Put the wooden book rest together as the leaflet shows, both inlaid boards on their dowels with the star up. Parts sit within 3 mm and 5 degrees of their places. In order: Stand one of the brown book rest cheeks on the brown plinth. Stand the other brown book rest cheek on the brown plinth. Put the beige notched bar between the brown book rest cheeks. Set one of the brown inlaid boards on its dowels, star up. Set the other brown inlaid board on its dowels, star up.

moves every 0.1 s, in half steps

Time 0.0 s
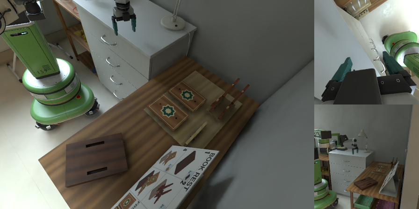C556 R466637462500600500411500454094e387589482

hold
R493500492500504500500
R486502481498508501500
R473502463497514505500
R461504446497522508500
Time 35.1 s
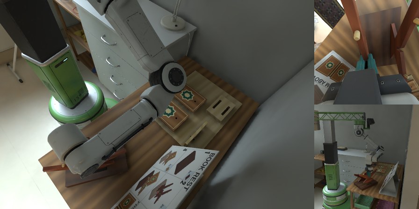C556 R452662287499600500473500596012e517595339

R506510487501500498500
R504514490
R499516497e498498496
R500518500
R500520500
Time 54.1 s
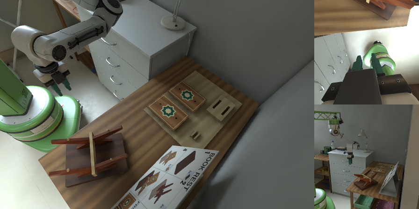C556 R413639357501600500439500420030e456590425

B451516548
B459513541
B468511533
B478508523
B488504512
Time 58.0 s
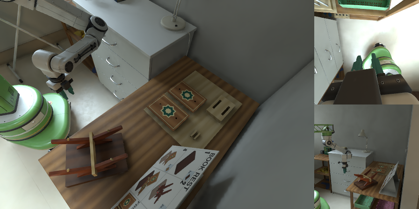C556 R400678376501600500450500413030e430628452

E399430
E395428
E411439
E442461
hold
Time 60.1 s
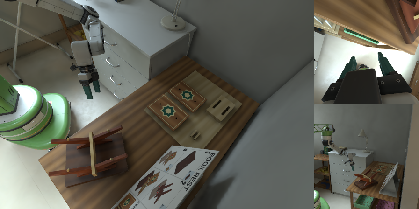C556 R434677378514588454478458412066e411632485

R575496505469480496500
R577494506467480495500e452520524
R577494509468478494500e456520517
R576494508469478496500
R576494508469480496500
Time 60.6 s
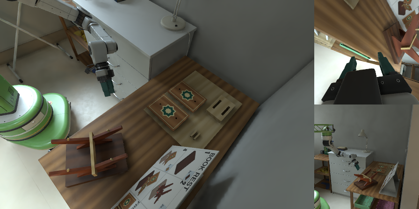C556 R455676380528571435493434425066e399638490

R577494509467480495500
R577494509467478495500
R577494509467478495500e478528483
R577492509468478494500
R577492512469478496500
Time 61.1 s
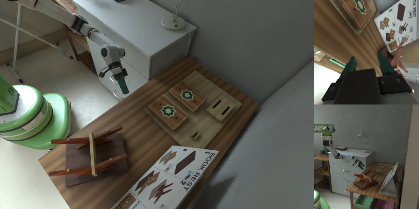C556 R476674382544548424502415447066e392645487

R576492511469480496500
R577492512467480495500
R577494512467478495500
R576494511469478496500
R573492511470478495500
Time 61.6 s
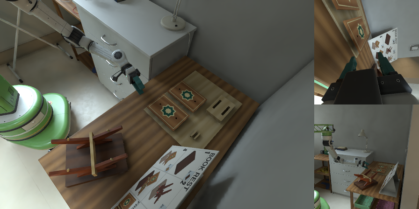C556 R497672386560524424507403475066e388656471

R566492510473480495500
R556496509474484496500
R542496507481488497500
R527498503489492498500
R513496501
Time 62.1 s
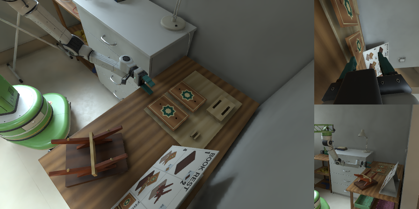C556 R509672388569509428506400493066e389661456

R503498497497498500500
hold
hold
hold
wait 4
R499498502
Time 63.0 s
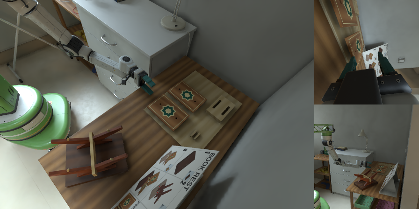C556 R509672388569509429506400494066e389661455

hold
R499498502
hold
hold
R501512496
R506524490
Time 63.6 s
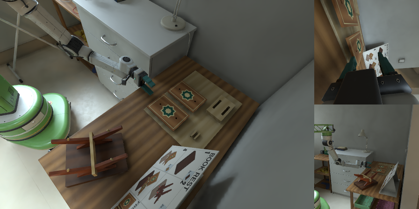C556 R509673388569509428506400494066e389661455

R512534484
R516538482501500498500
R520530477
R521516476
R521504476
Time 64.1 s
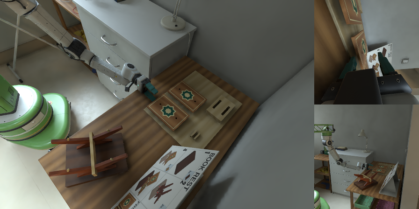C556 R514680382569509428506400493066e394660448

R523500477
R520500480
R516500485
R509498489
hold
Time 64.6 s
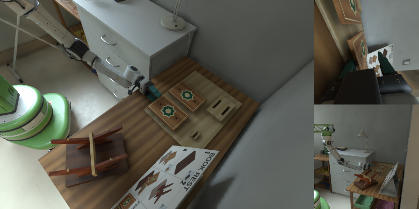C556 R518680378569509428506400493066e400658444

hold
R499500502500500500460
R500500500500500500460
R500500500500500500460
hold
R500498500500500500460
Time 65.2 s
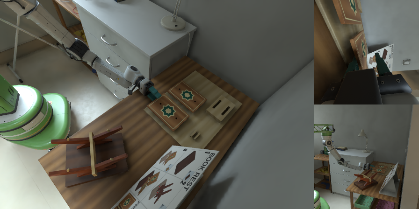C556 R518680378569509428506400493046e400658444

R500498500500500500460
R500498500500500500460
hold
hold
hold
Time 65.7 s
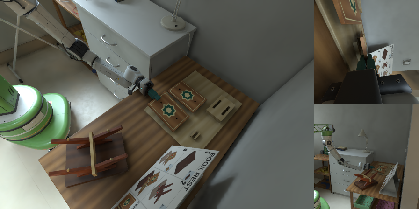C556 R518680378569509428506400493008e400658444

hold
hold
hold
hold
R500484500
R500464500e500496521
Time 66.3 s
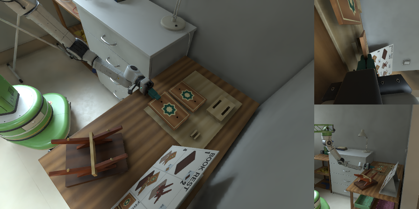C556 R518678378569509429506400493008e400657444

R499440502e504492535
R499422502498500499500e509488545
R498406499e518478556
R498394499e530464569
R490390494497502500500e541448581
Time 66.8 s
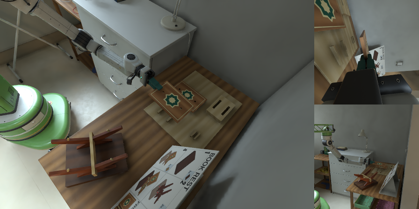C556 R518655378570509429506400493008e404652458

R479394484497504500500
R458408469496508502500
R439426457493510505500
R423452445491512508500
R414472438491514508500
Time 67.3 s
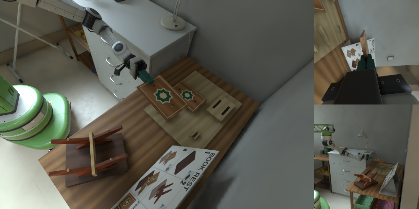C556 R503636367564509423511401497008e416631479

R409486434491516508500e512478508
R408494435492516509500e507492498
R409496434493514508500e505502491
R409498434492514506500e506508484
R409498434491514508500e506510478
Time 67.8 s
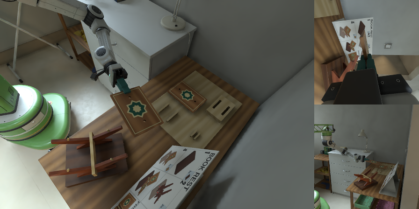C556 R479635350552507415518402503008e420627478

R408496435491514508500e504514474
R406496434491514508500e504518469
R408498435491514508500e503520466
R408498435491516508500e502524462
R408498435491516508500e500526457
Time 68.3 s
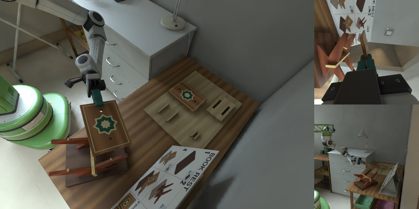C556 R454635332540504408527404507008e422631470

R409496436491514508500e498528453
R409500436492514509500e492534448
R412514439493514508500e477546448
R420532446492512506500e459560450
R442550460493508505500e437572463
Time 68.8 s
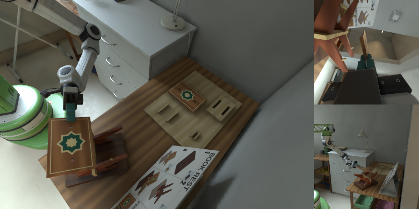C556 R431640317529500404535407510008e418641457

R465560477497506503500e419576477
R485552490e423560488
R494538498e439542491
R500520500
hold
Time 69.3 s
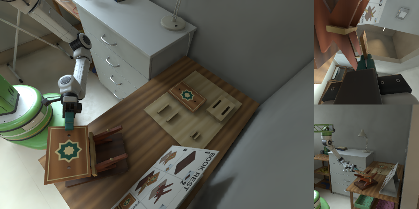C556 R428650314527500404536407510008e402655453

hold
R498496499497500500500
hold
hold
hold
hold
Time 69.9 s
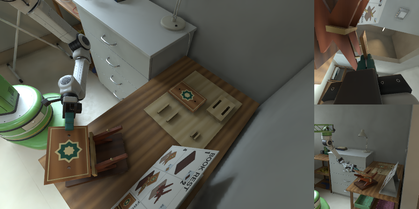C556 R428650314527500404536407510008e400656452

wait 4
R500496500
hold
hold
hold
R493506502
R489516504
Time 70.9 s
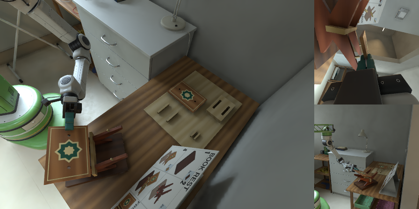C556 R427650315527500404536407510008e399656453

R487520502
R489522498
R491520498
R493516496
R494514498
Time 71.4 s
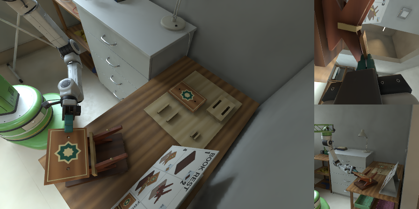C556 R425656314527500404536407510008e382664449

R494512498
hold
R498500499
hold
hold
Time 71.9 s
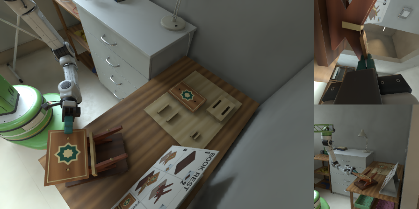C556 R424658314527499404536407511008e376666446

R500500500500500500516
hold
hold
hold
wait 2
R497498500
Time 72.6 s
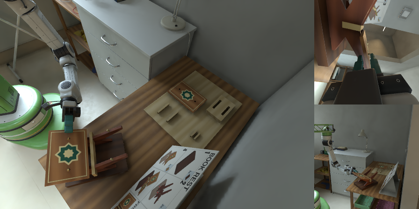C556 R424658314527499404536407511024e376666446

hold
hold
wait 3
R503500500
hold
hold
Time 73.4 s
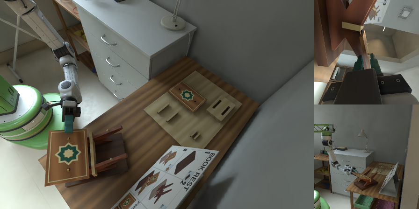C556 R424658314527499404536407511024e376666446

hold
R494500516
R491500535
R494500558500498500500
R502504574503494500540
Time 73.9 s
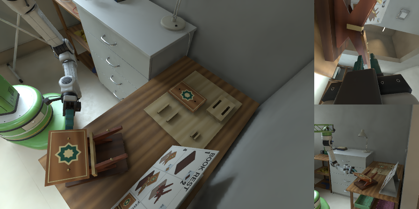C556 R423658323528500404536407511024e373666453

R533506580507486498540
R569510576508478497540
R588512572510474495540
R595512570510472495536
R598512570510472495500
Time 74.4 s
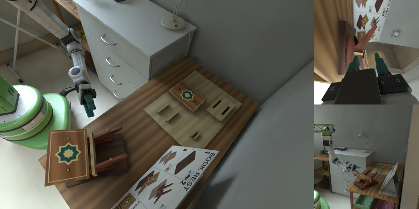C556 R443661343548506413530405510052e380659469

R597512569511472496500
R597512569511472496500e537474530
R595512570510472495500e520482520
R595512570510472495500e517484515
R595512570511472496500e522484511
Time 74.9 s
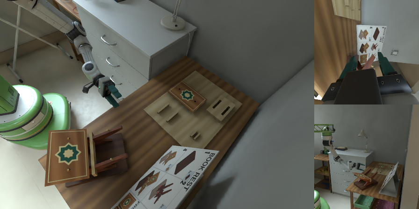C556 R467664360567511427525403508066e389653476

R594512572511470496500e520488507
R594512572510470495500e520490502
R594512572510472495500e521490497
R594512572511472496500e521492494
R591510572511472496500e523492489
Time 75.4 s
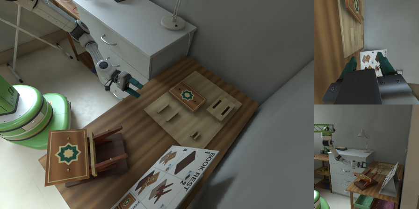C556 R495668381586514450519402504066e395650477

R591510572511472496500e526492486
R591510572511472496500e530492481
R590510571510472495500e534492479
R581510566510474495500e534490479
R569508555508478497500e531488480
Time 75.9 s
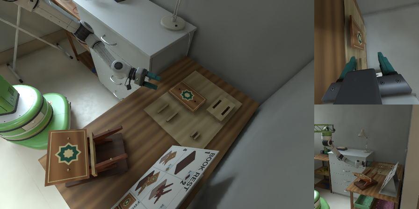C556 R517670398595514472515401499066e403648472

R551504539507484498500
R533504526504490498500
R515502513501494498500
hold
hold
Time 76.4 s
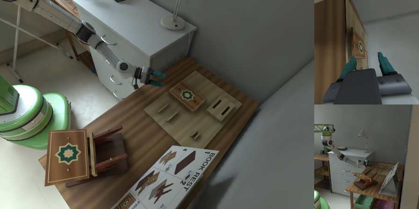C556 R525671405597513481513401497066e407646469

hold
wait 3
R506514500
R513530498
R522540496502498501500
R529540494
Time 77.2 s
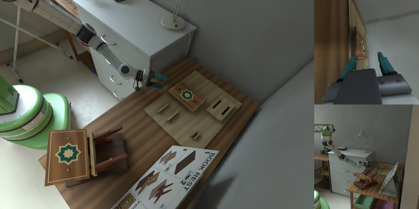C556 R528677404597514482514401497066e409646465

R534526492
R535510494e537478476
R537500495e537476479
R534500495e531478477
R531500495e527480476
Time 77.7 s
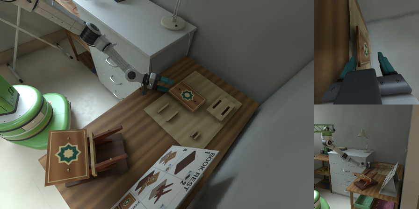C556 R537680402597514482514401497066e418641458

R528498495
R517500496
hold
hold
R499500502500500500460
R499500502500500500460
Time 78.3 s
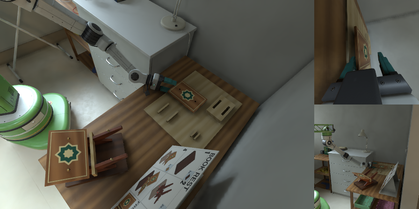C556 R541680402597514482514401497066e421638455

R500498500500500500460
R498498499500500500460
R498498499500500500460
R500500500500500500460
R502500501500500500463
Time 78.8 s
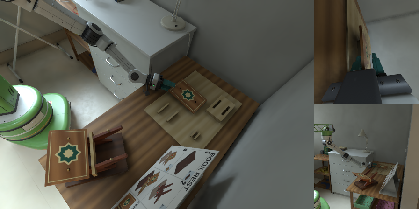C556 R541680402597514482514401497028e421638455

hold
hold
R498498499
hold
hold
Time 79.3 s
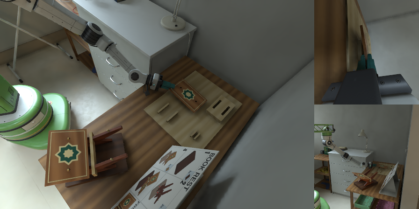C556 R541681402597515482514401497008e421639455

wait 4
R499496502
hold
hold
R498498499
hold
R498496499
